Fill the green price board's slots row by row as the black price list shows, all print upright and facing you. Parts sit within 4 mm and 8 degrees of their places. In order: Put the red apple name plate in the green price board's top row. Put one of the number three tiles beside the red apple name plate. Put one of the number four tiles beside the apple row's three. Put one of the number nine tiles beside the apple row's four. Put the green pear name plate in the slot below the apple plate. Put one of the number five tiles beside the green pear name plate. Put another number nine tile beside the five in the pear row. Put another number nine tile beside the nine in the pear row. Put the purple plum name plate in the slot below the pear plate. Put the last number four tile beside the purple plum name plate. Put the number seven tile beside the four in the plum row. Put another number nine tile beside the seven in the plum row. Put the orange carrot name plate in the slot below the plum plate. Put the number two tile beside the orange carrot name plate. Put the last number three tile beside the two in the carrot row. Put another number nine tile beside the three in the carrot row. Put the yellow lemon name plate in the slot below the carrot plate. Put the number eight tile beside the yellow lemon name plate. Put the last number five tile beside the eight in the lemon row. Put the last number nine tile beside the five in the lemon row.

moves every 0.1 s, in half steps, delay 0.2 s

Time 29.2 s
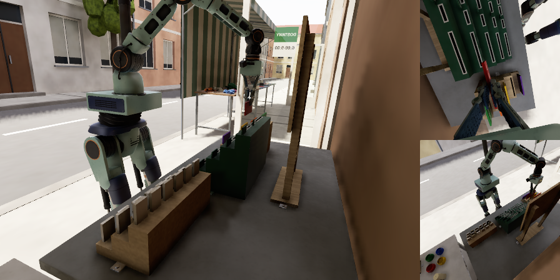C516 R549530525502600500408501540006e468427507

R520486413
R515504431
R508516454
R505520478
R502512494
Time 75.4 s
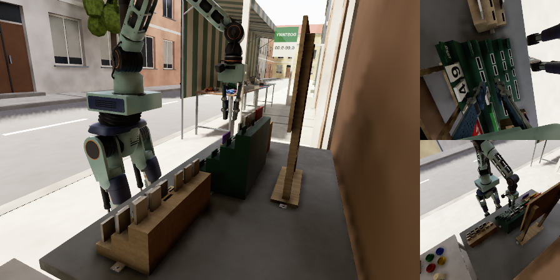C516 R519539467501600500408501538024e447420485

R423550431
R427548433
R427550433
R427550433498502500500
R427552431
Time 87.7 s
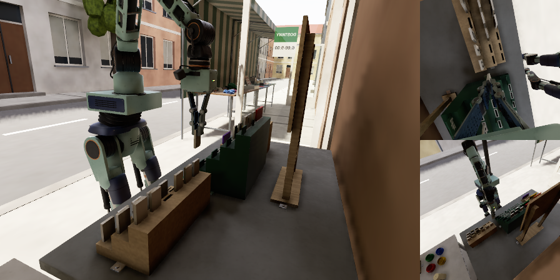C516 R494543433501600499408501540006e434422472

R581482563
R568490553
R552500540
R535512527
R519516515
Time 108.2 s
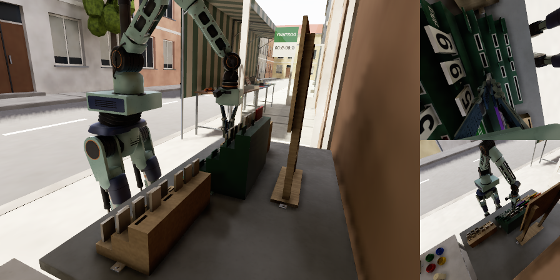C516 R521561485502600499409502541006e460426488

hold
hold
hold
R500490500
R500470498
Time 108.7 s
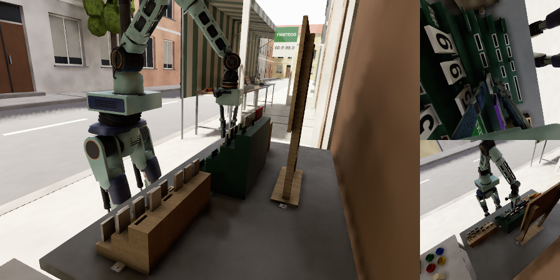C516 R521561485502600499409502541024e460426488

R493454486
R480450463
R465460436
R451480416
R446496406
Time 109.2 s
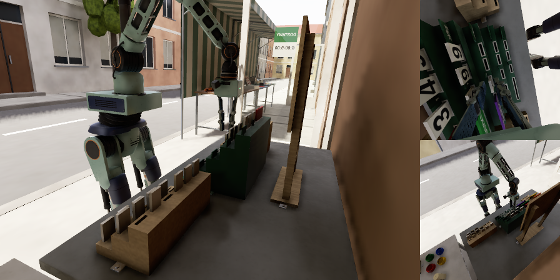C516 R518551479502600498409502541024e454422488

R444502402
R444506402
R444506402
R446506402
R446506404
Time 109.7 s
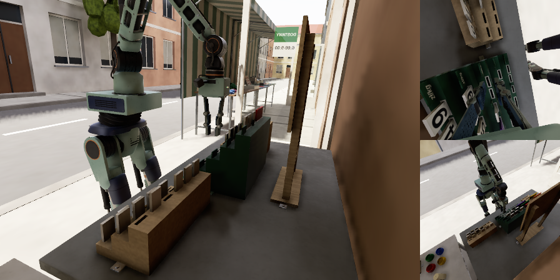C516 R503551453502600499409502541024e443421479

R444506402500500502500
R446506402
R444506400e464524454
R444506402
R444506402
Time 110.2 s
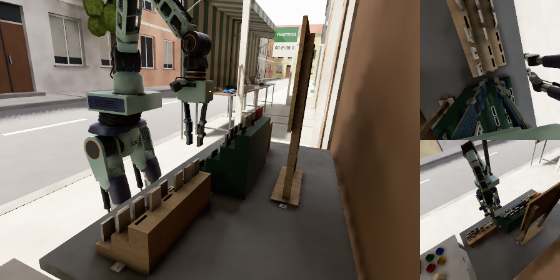C516 R488552426501600499409501541024e434425468

R448506404
R446506402
R444508402
R446518404
R448536408
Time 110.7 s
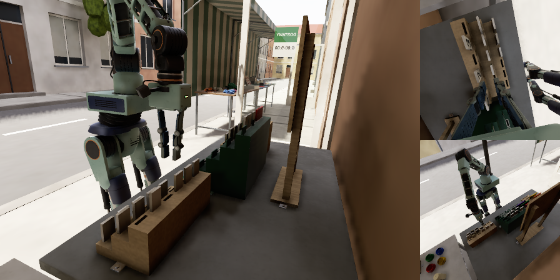C516 R472554397501600500409501541024e424436454

R453554418
R461564430
R474566451
R487562473
R496548492
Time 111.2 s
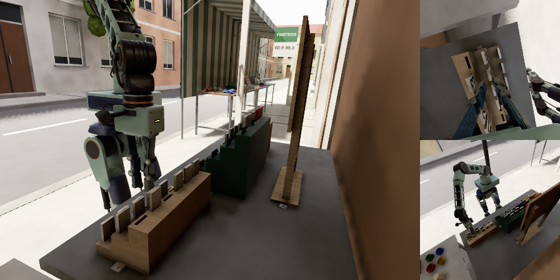C516 R461566377501600500409501541024e421450444

R502532498
R502518502
R502506500
hold
hold
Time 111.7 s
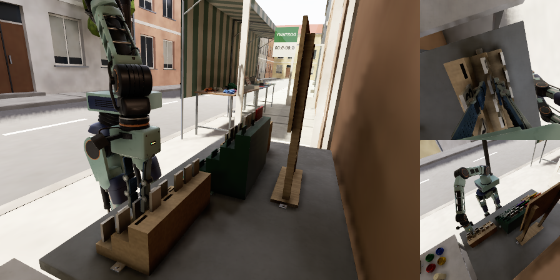C516 R460576375501600499409501541024e422459440

hold
hold
hold
R498500500500500500476
hold
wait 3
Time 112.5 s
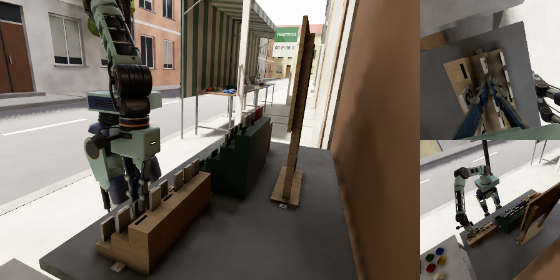C516 R460576375501600499409501541007e422459440

hold
R502496500
R502478500
R502456500
R500428500
R502412506
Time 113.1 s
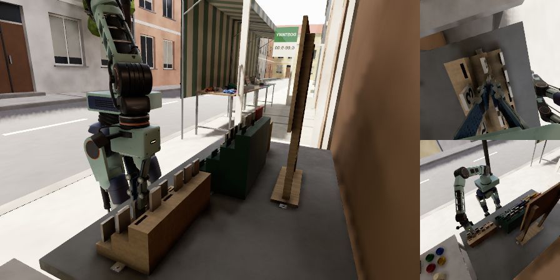C516 R460574375500600499409501541006e422458440

R513420527
R528444549
R543462572
R552472588
R556476596
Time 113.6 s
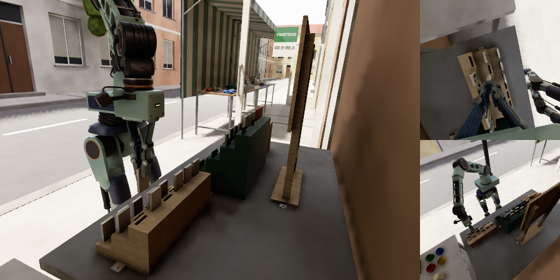C516 R463555380501600498409502541006e421444447

R554478594
R556480596
R556480596
R556478596
R558478596502498500500
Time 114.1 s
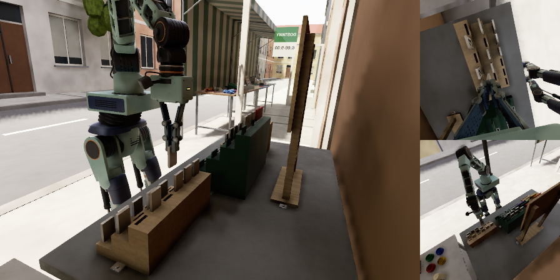C516 R479548408501600498409502541006e428427463

R556482596
R556488596
R556496596
R556502596
R558504598
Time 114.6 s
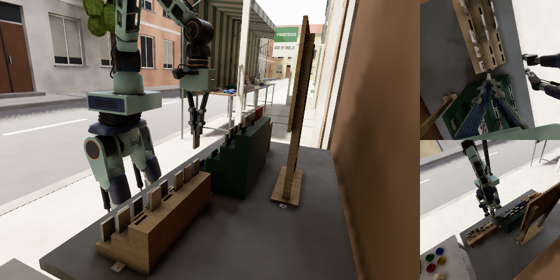C516 R493543432501600499408501540006e433421473

R556504594
R554512592
R550522586e535510513
R539532566
R528534547
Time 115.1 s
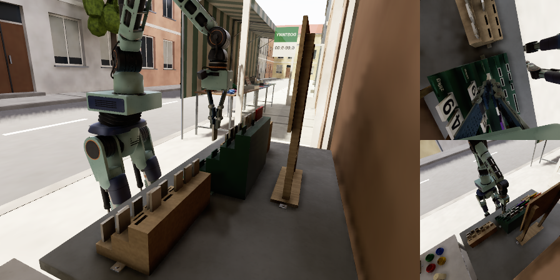C516 R508545459501600499408501540006e443419482

R515530527
R506522512
R502512502
hold
R500500500
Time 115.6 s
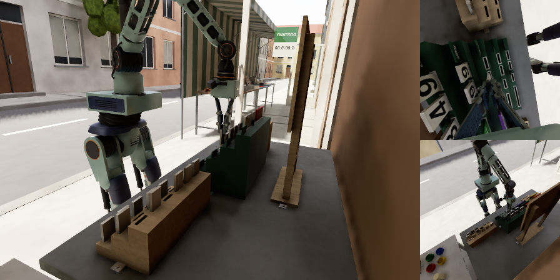C516 R515553471501600499408501540006e450423482

hold
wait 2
R500506500500502500500
R500514500502502500500
R500520500
R500520500
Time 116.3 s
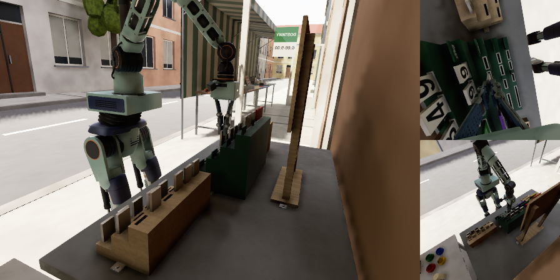C516 R515554471501600499409501541006e451424482

R500518500
R500516500
R500514500
R500510500
hold
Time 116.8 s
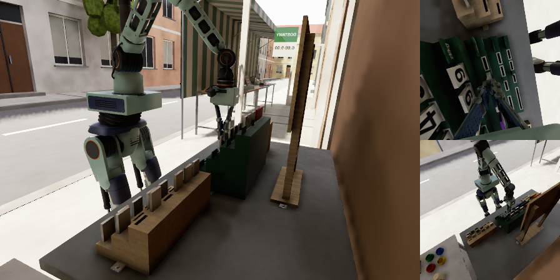C516 R515559471501600500409501541006e453426480

hold
hold
R500500500500500500518
hold
hold
hold
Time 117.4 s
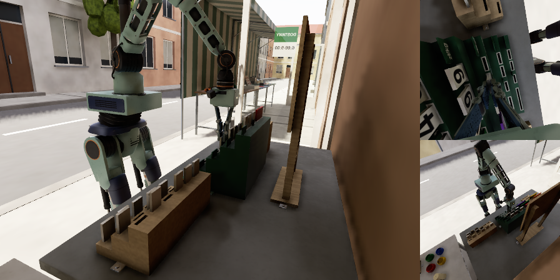C516 R515560471501600500409501541011e454427480

hold
hold
R500490500
R498470500
R489452486
R472448463
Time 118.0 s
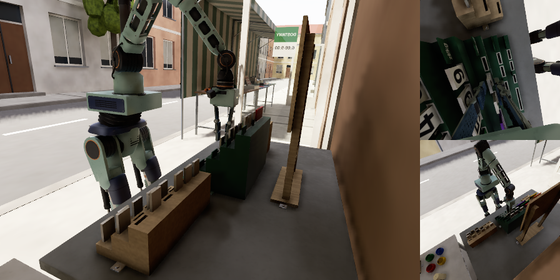C516 R515559471501600500409501541024e453426480

R452462440
R439486423
R434506413
R432518413
R432522413
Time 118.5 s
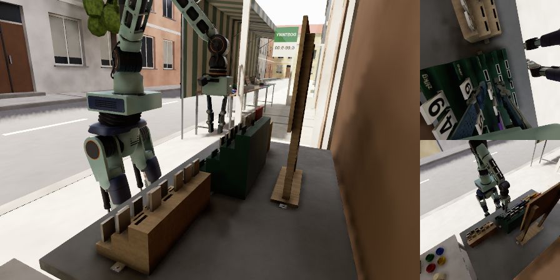C516 R506549459501600500409501541024e442421479

R432522413
R432520413
R432520413498500500500
R430522413
R432522413
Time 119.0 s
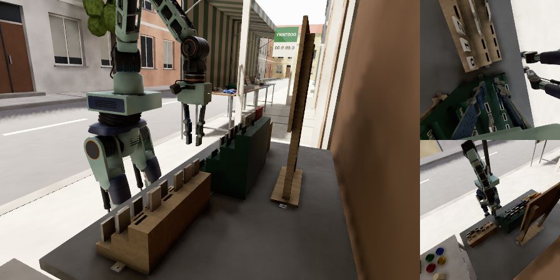C516 R487555435501600500409501541024e432424469

R434522413
R434522413
R432526413
R433534415
R443552428
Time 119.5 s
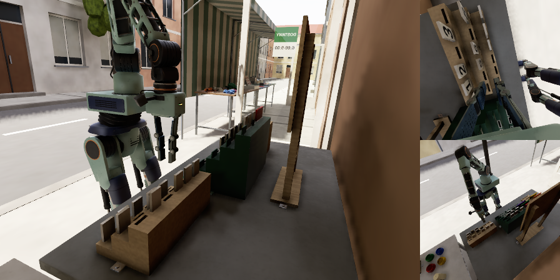C516 R468561411501600500409501541024e423431458

R454572444
R470582461
R485574479
R496558492
R500538498
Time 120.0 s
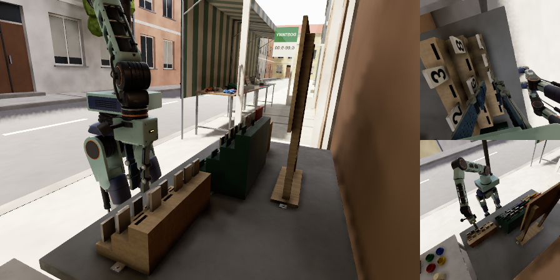C516 R454577393501600500409501541024e417446445

R500522500
hold
hold
hold
hold
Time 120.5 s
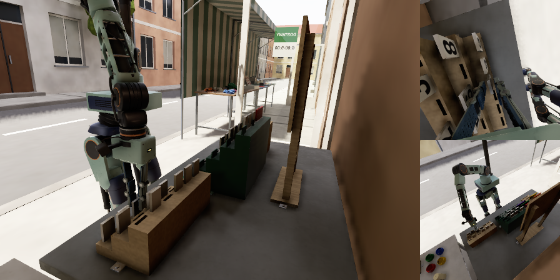C516 R453586392501600500409501541024e418453442

hold
R500500500500500500476
hold
hold
hold
hold
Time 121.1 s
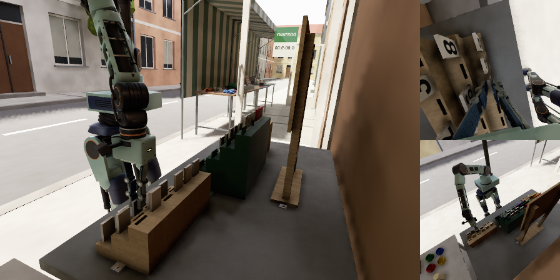C516 R453586392501600499409501541009e418452442

hold
R502488500
R502468500
R506442504
R511420514
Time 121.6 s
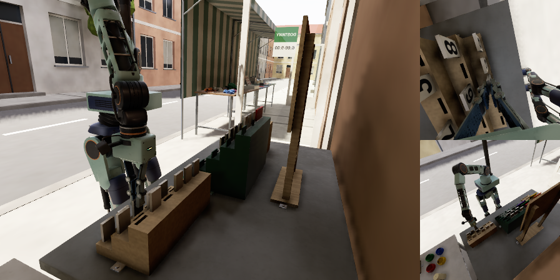C516 R454583392500600499409501541006e418450443

R525414531
R544420552
R557428566
R559432570
R561444573
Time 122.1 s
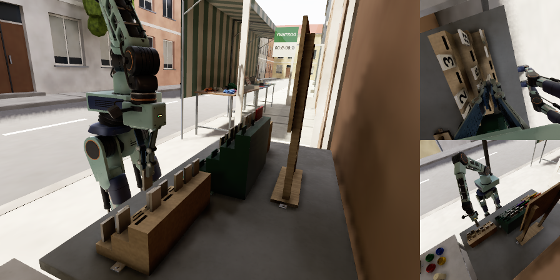C516 R461564400501600499409502541006e418437452

R567460579
R571478583
R571488583
R573490585
R574490587
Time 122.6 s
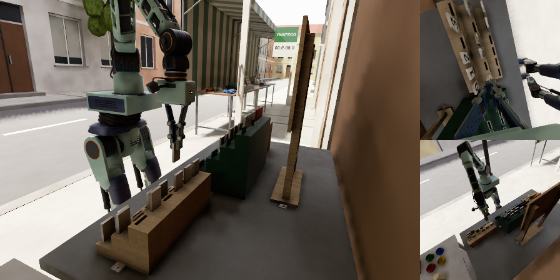C516 R478552422501600499409501541006e426425465

R573492585
R572494587
R569494581
R565496575
R553502562
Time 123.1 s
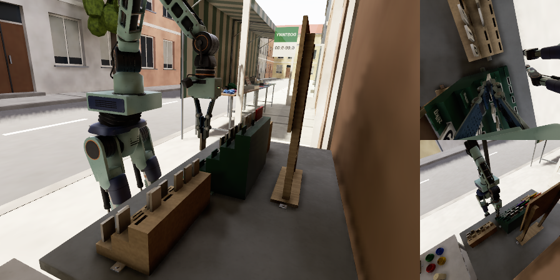C516 R498550445501600499409501541006e437422474

R540512546
R525516527
R511516512
R504512504
R500506502500498500500
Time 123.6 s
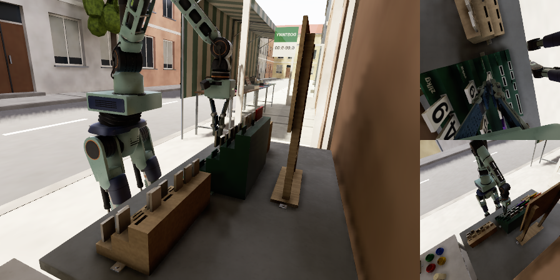C516 R510553459501600500409501541006e446424478

R500502500
hold
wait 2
R500506500500500498500
R500516500
R498522500498500498500
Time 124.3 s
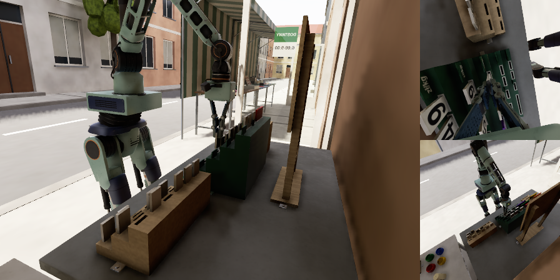C516 R510553459501600500408501540006e447424478

R500524500
R500522502
R500520500
R500514500
R500510500
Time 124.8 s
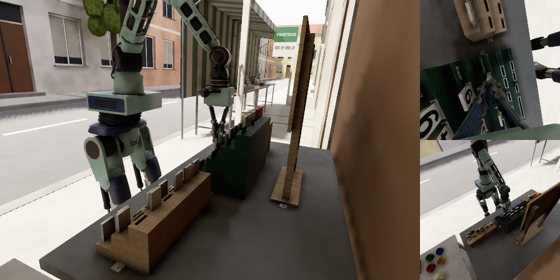C516 R510559459502600499408502540006e449426477

hold
hold
hold
hold
R500502500500500500518
hold
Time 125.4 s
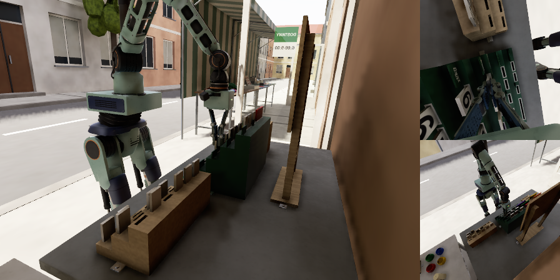C516 R510561459502600499408503540006e450427476

hold
hold
hold
hold
R502488500
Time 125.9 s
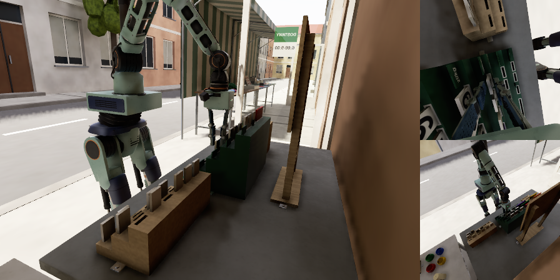C516 R510561459502600499408503540024e450427476

R500468500
R504444506
R509422518
R520420541
R535436568e495478534
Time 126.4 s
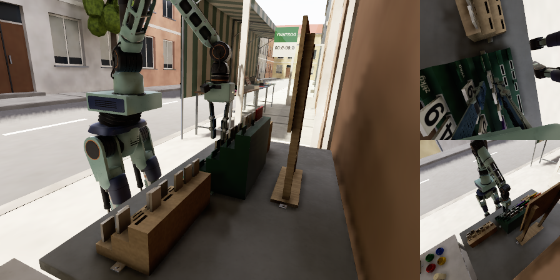C516 R511550461503600499408503540024e445422480

R546454588e511486534
R550464594
R552472598
R550484600
R552494598
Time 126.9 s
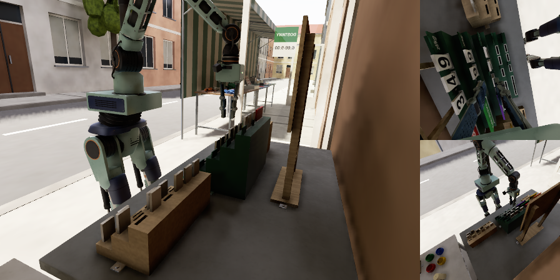C516 R522537484502600499408503540024e448417491

R552498598
R552500598502500500500
R552500600
R552500598
R552502600
